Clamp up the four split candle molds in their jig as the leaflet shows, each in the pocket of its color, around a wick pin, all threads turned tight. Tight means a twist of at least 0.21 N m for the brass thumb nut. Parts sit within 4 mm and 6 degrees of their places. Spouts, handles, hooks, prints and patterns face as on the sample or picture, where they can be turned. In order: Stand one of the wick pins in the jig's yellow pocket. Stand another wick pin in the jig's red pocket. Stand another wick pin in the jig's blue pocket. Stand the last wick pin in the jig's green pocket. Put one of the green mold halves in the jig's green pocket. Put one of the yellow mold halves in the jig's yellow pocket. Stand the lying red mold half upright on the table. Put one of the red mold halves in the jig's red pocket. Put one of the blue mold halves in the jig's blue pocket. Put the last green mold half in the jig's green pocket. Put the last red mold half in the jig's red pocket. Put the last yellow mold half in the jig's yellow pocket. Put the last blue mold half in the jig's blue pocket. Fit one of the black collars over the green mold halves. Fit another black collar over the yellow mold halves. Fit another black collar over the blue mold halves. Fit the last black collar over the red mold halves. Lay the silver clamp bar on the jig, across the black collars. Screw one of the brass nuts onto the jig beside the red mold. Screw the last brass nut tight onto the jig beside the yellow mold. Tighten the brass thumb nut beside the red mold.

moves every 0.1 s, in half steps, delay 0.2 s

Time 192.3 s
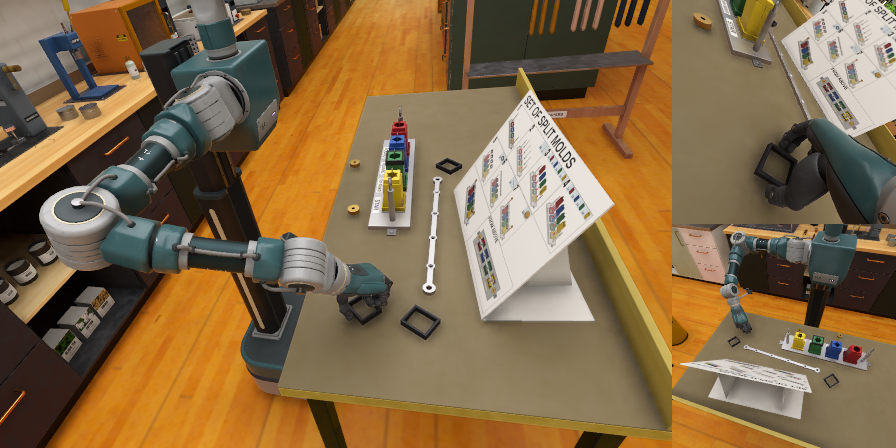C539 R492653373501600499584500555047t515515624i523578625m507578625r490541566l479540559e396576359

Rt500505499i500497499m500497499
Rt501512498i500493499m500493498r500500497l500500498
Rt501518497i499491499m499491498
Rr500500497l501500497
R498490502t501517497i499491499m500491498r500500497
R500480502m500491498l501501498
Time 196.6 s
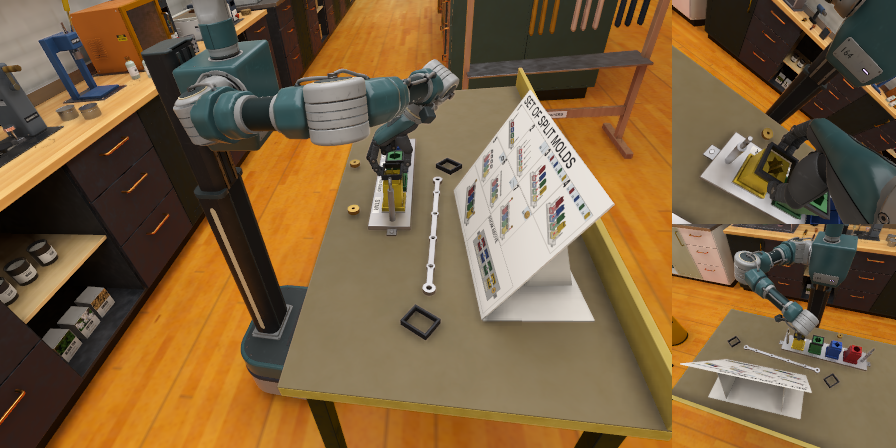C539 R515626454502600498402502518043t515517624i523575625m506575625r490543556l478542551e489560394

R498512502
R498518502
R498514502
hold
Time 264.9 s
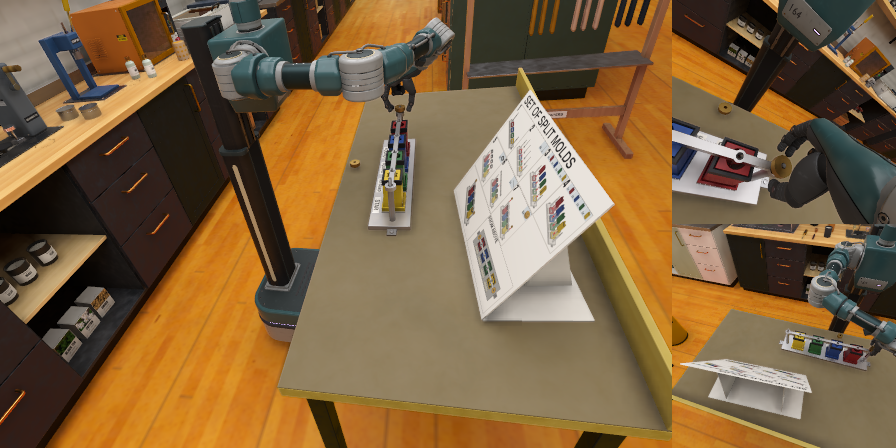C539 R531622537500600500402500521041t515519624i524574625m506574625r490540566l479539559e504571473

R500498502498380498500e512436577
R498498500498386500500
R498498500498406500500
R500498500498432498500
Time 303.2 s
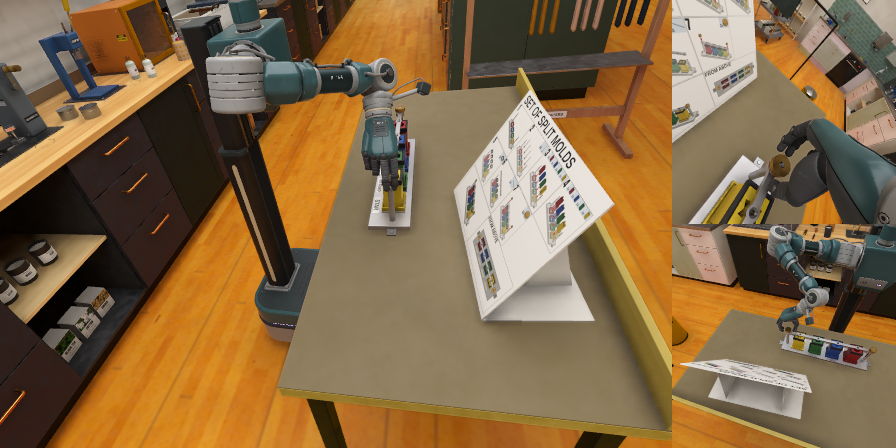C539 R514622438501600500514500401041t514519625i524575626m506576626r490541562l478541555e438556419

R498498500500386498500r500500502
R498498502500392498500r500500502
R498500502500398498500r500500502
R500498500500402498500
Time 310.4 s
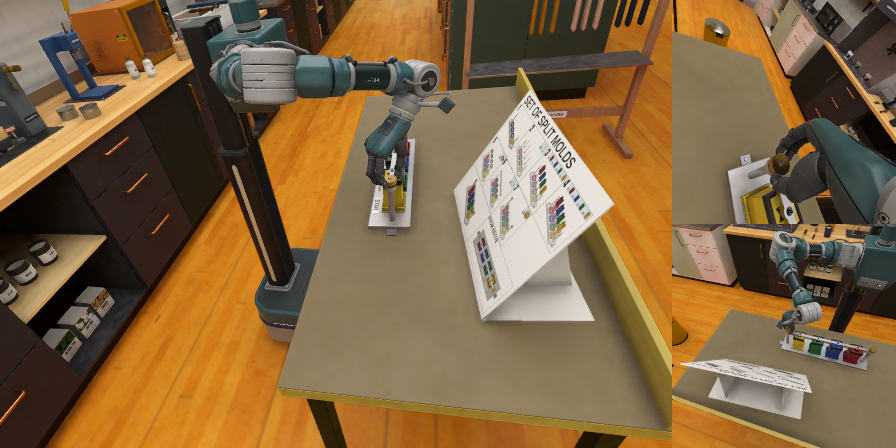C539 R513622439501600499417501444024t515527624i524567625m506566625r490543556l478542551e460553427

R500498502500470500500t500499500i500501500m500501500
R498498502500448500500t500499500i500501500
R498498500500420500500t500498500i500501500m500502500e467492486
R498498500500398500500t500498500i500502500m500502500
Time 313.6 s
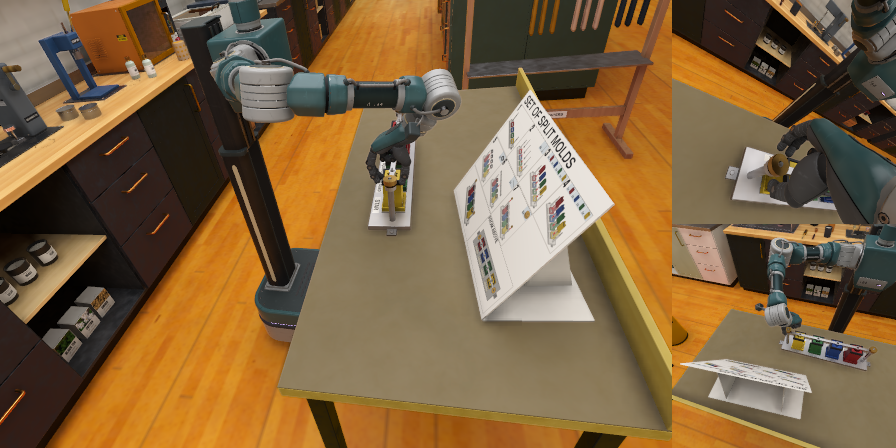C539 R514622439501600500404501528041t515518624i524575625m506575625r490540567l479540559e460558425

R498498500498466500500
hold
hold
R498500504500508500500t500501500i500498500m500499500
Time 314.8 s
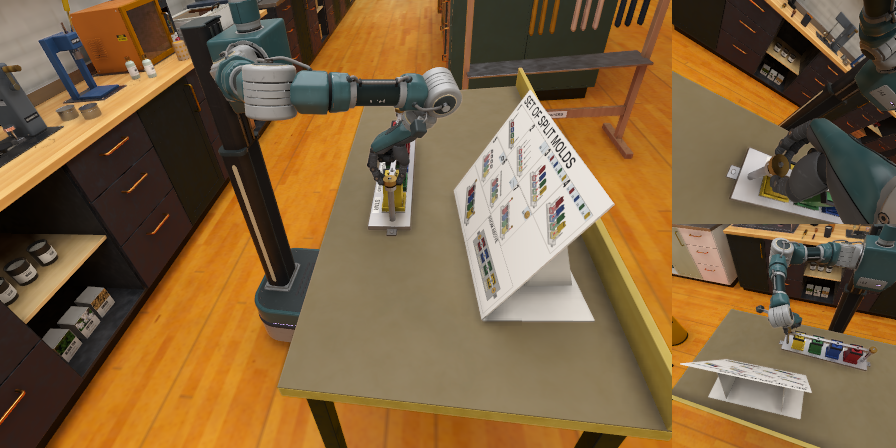C539 R514622439500600499414501551026t514525625i524566626m506566625r490540565l479540559e458560424

R496498502500622498500t503518495i498489497m500491497r500500497e415508470
R496498502500622500500r500500497l501501498
R496498504500622500500t504518495r500500497l501501498
R498498504500622500500i499489497r500500497l500501498
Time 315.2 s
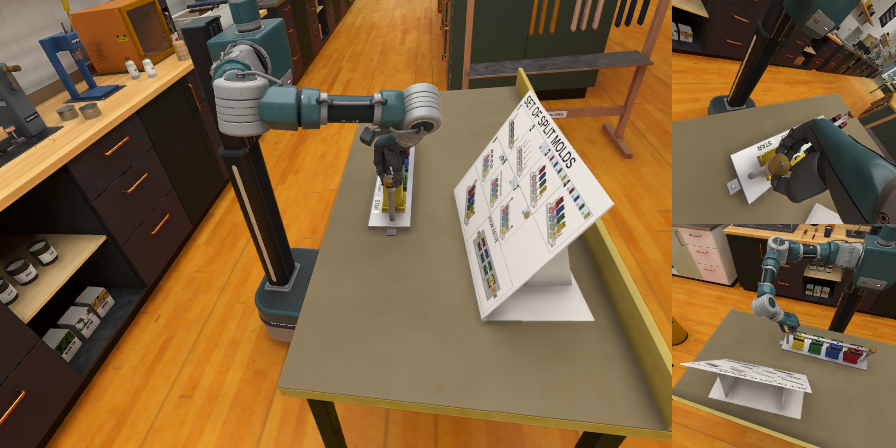C539 R514622438500600499480501598024t514526624i524566626m506565625r490540562l479540556e442562418

R496498504500620498500
R496498504500614498500r500501497l500500498
R496498504500610498500
R498500504500602500500t505519495l500501498
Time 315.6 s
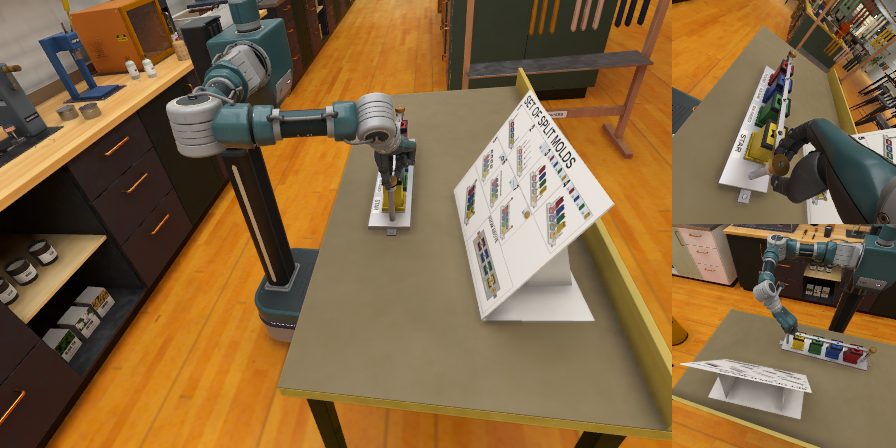C539 R514622438500600499558501581024t514526624i525565626m506565625r490540559l478541553e420567416

R498498506498596500500
R498500506498590500500r500501499
R496500506498590498500
R498498506498590498500
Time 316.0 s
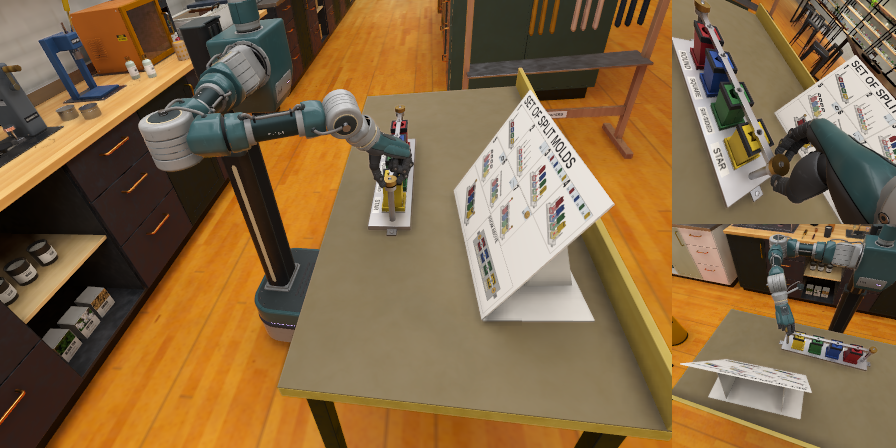C539 R514622438500600500596500526024t514526624i525565626m506565625r490541557l478542551e409572417

R498498506498592500500t506519495r500502499
R498498506498594500500
R498500506496600500500e562472495
R500500506496608502500
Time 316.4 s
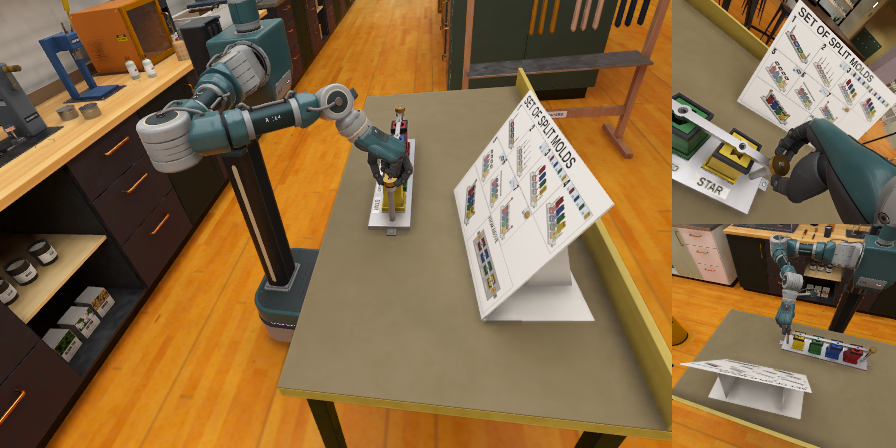C539 R513622438501600501593500464024t514526625i525565626m506565625r490543556l478542551e411571416

R500498506498616502500
R500498506498620500500e623454511
R500500506498622500500e624452521
R500498504496622502500
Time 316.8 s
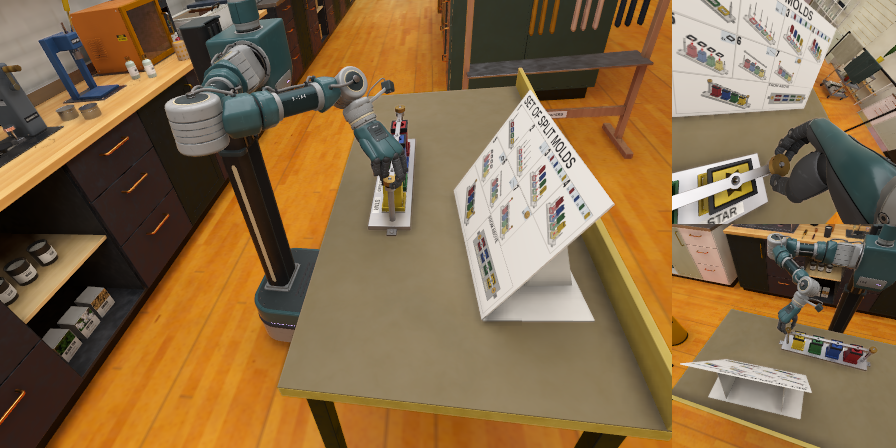C539 R513622438502600501541500409024t514526625i525565626m506565625r490543556l478542551e432563416

R500498504498622502500e603478530
R500500504498622502500e589486531
R500498504498618502500e573476533
R502498506498600502500e554476528
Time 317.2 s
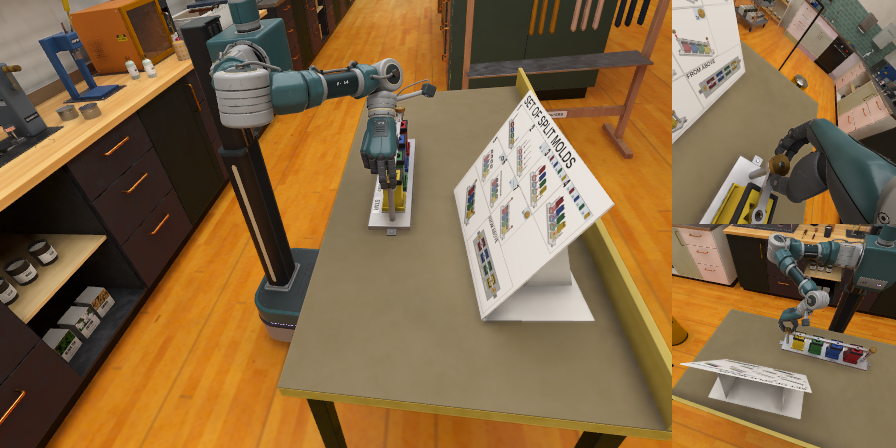C539 R513622438502600500460501409024t515526625i525565626m506565625r490543556l478542551e452557422

R502498504500576502500e534474521
R500498502500544500500
R500498502
Rt506518495
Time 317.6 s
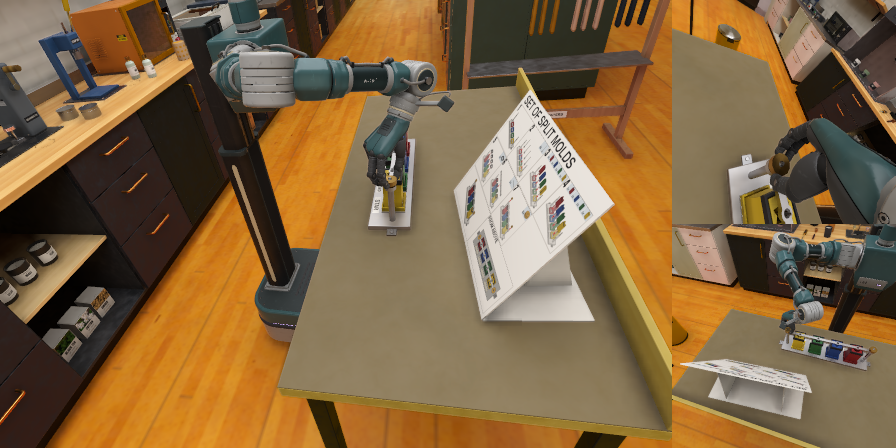C539 R513622438501600499418501443024t515527625i525566626m506565625r490543556l478542551e460553426

hold
hold
R500498502500494500500t503511497i498494498m500495498
R500498502500488500500t500501500i500499500m500499500
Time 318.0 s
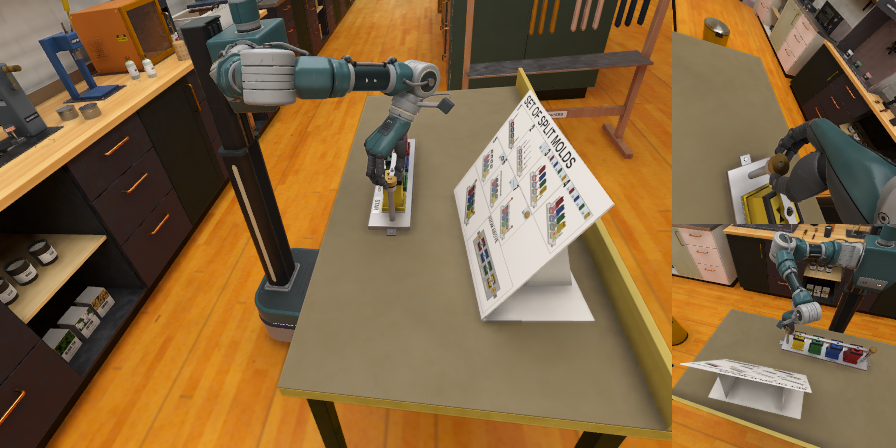C539 R513622439502600499417501445024t516526625i525566626m506565625r490543556l478542551e460553426

R500498502498470500500t499499500i500501500m500501500e496490500
R500498502498448500500t500499500i500501500m500502500
R502498502498418500500t500498500i500502500m500502500
R500500502500396500500t500497500i500502500m500502500e450498480
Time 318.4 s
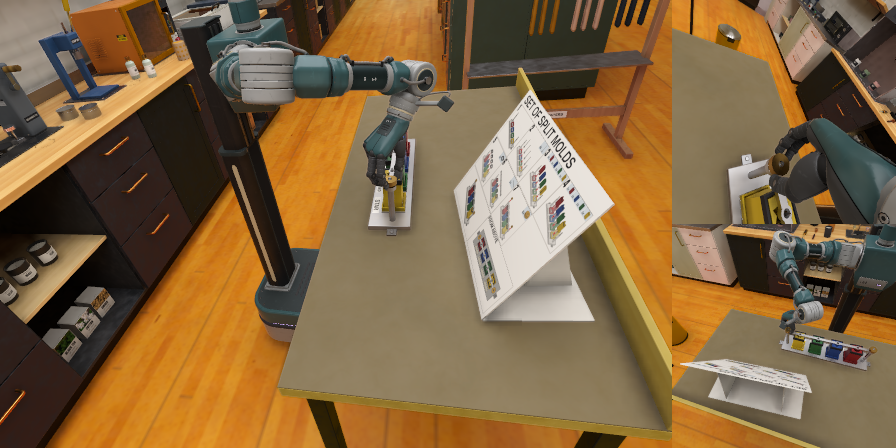C539 R513622439501600499428500430028t516525625i525568626m506568626r490543556l478542551e459552426

R498498502500384500500t500493500i500507500m500508500r500499502l500499501
R496498502500382500500m500508499r500498506l501498505
R498498502500382500500t500497500i499504500m500505500r500499505l500499503e397544464
R498498502500384500500m500501500r500499503l501498504e381562465
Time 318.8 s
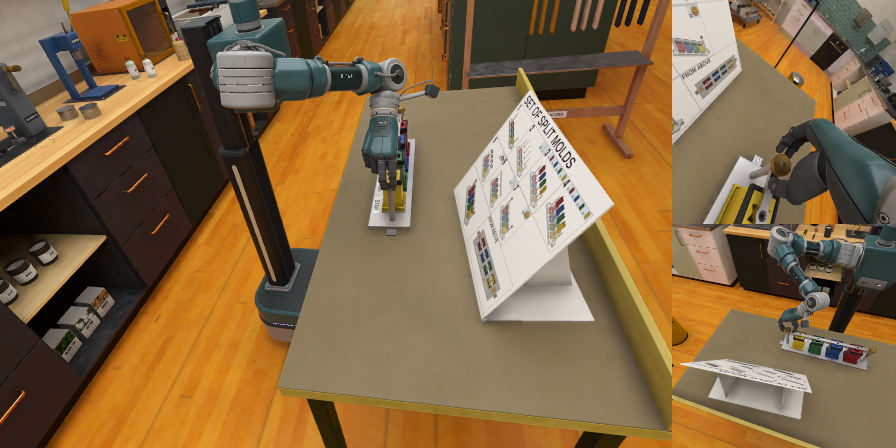C539 R514622438501600500496500400040t515519625i525574626m506575625r490542558l478541553e446553421

R498498500498384498500m500499500r500500502l501498503
R498498500498384498500
R498498502500388498500r500500502l500500502
R498498502500394500500r500500502
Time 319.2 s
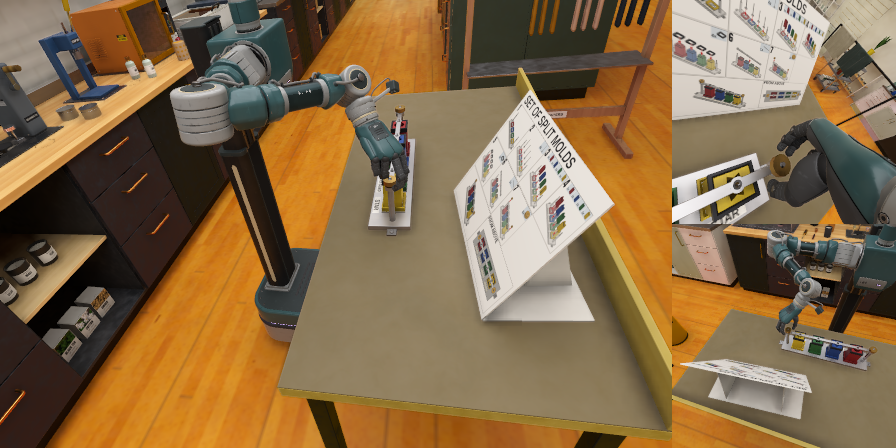C539 R513622438500600499569499428042t515519625i524575626m506575625r490541562l479538557e423564416

R498500502502402500500
R500500502502406498500r500500502l500501501
R500500500502410498500
R500498500502410498500
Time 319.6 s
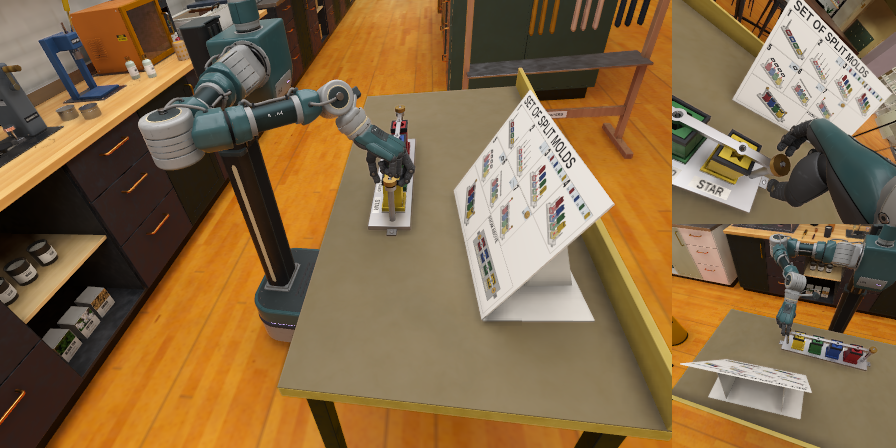C539 R513622438500600499599500489042t515519625i524575626m506575625r490541564l479539559e409571417

R500498500500410500500r500499501
R500498502500408500500
R498498502500404500500
R498498504500398500500
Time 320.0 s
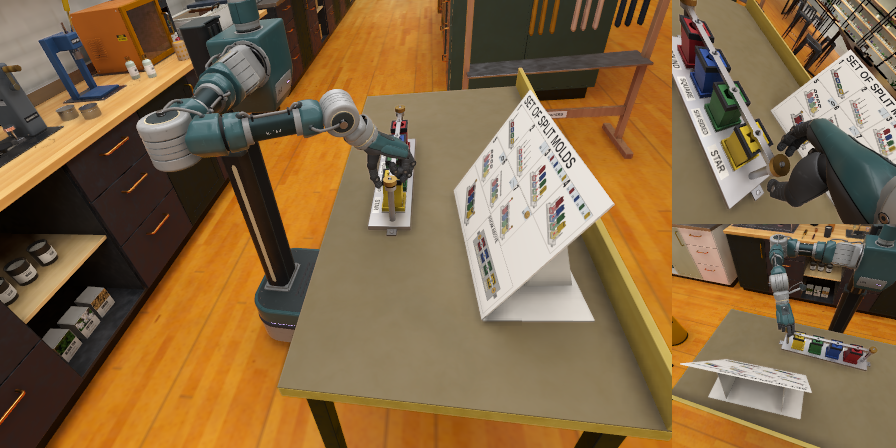C539 R513622438500600499587500549042t515519625i524575626m506575625r490540566l479539559e412570416

R498498504500390500500e590468499
R498498506500384500500
R500498504500382500500
R498498504502382500500
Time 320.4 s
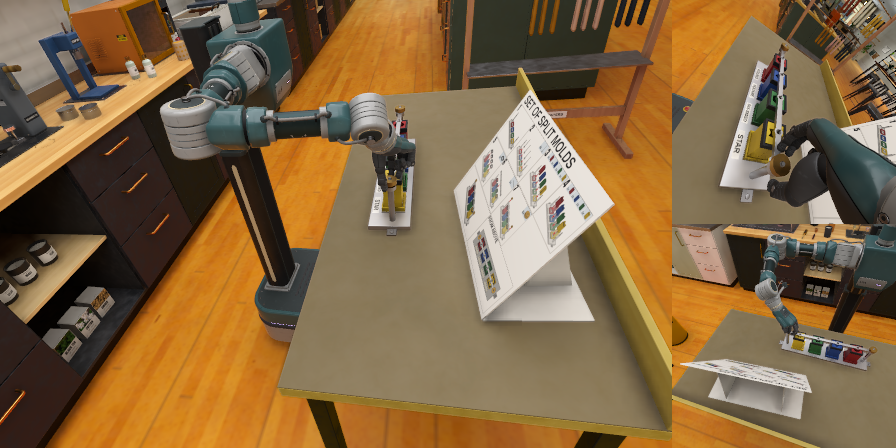C539 R513622438500600498532501595042t515519625i524575626m506575625r490540566l479539559e428565416

R498500504500382500500e608482524
R498500504500382500500
R498498502498382500500e589478531
R496498502498382500500
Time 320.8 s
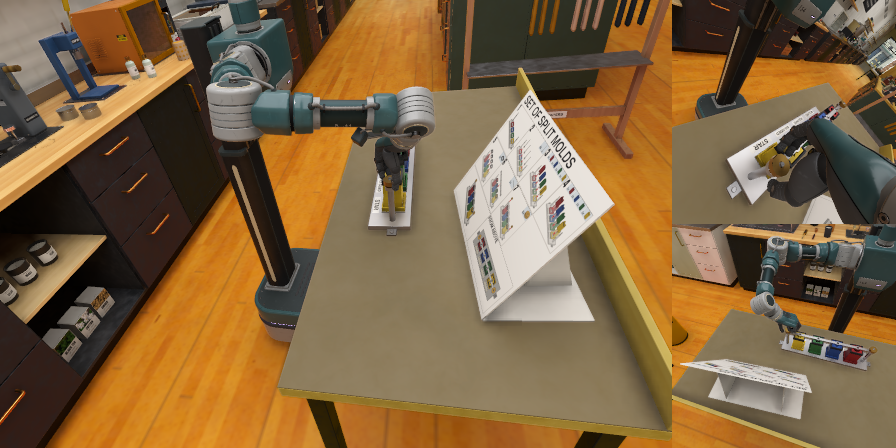C539 R514622439501600499453501588042t515519625i524575626m506575625r490540566l479539559e448561420

R496498502498382500500e558482528
R496500502498388500500
R498500500498408500500
R498500502498436500500
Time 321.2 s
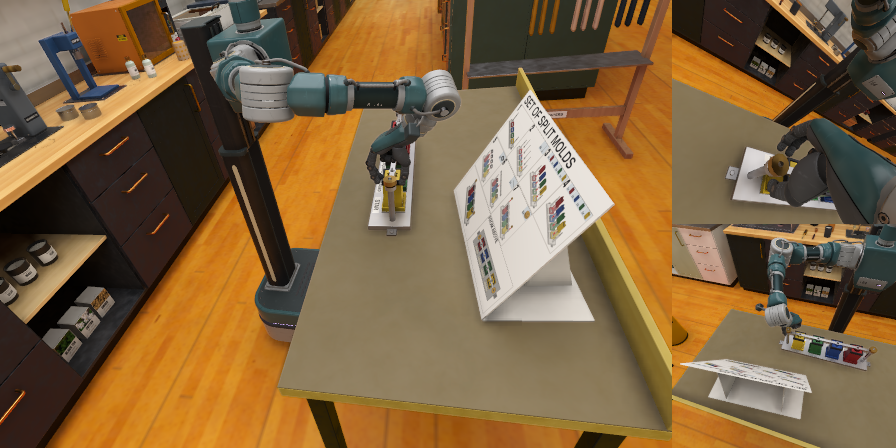C539 R514622439501600500404501528042t515519625i524575626m506575625r490540566l479539559e460558425

R498500502498468500500e508492505
hold
R498498502498498500500
hold
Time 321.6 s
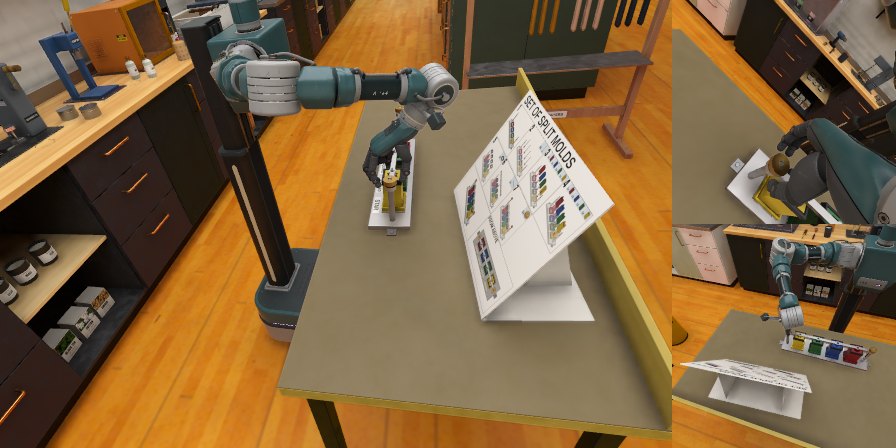C539 R514622438501600499400501499042t515519625i524575626m506575625r490540566l479539559e461557426

R498498502500500500500t500502500i500497500m500499500
R498498502500506500500t500508500i500491500m500493500
R498498502500510500500t500513500i500486500m500488500
R498500502500520500500t500512500i500492500m500488500
